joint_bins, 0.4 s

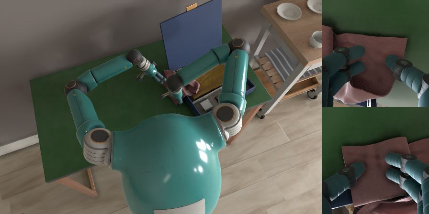R joints 107 55 -87 139 70 -89 92, 365 -118 43, 26 -11 -96, 92 31 22, 26, tips 0 -22 146, 12 21 146, -12 21 147. L joints 90 40 -63 97 -93 65 94, 482 -65 48, -3 -51 -86, 92 32 -22, 26, tips 0 22 146, 12 -21 146, -12 -21 147. Torso joints 413. Base. Camera -230 57 1151, 44 -7 -90, -20 -98 -2

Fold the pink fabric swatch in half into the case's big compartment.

122 129 124 127 119 130 126 53 128 128 128 128 128 128 128 128 128 126 119 124 118 123 124 125 52 128 128 128 128 128 128 128 128 128 128 128 128 128
